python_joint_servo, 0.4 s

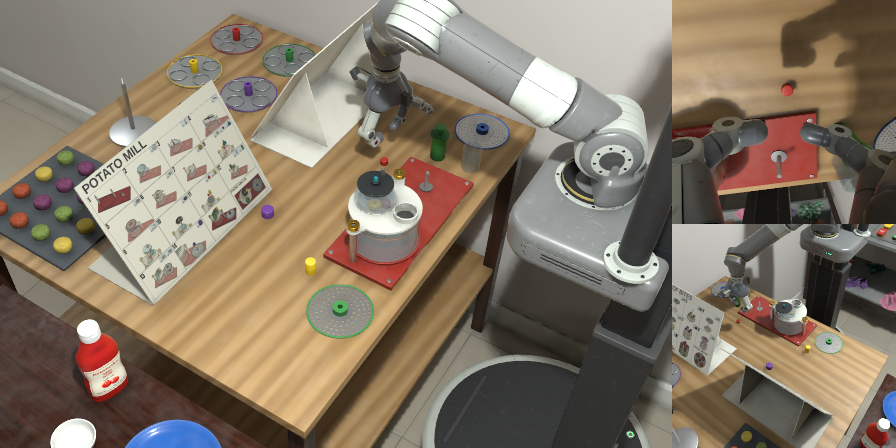R joints -24 58 -51 103 41 56 31, 583 -147 106, -2 -5 -100, -17 -98 5, 32, tips 0 -28 158, 30 124 157, 0 27 160, -30 125 157. Torso joints 893. Camera -149 1188 1373, 38 -58 -72, -84 -55 0
arm.servo_j([-0.414, 1.021, -0.885, 1.797, 0.717, 0.984, 0.538])
arm.gripper.move(0.032)
arm.move_thumb(0.000, -0.028, 0.158)
arm.move_index(0.030, 0.124, 0.157)
arm.move_middle(0.000, 0.027, 0.160)
arm.move_ring(-0.030, 0.125, 0.157)
torso.move(0.893)

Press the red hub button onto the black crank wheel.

arm.servo_j([-0.344, 1.116, -0.812, 1.749, 0.829, 0.892, 0.500])
arm.move_ring(-0.030, 0.124, 0.157)
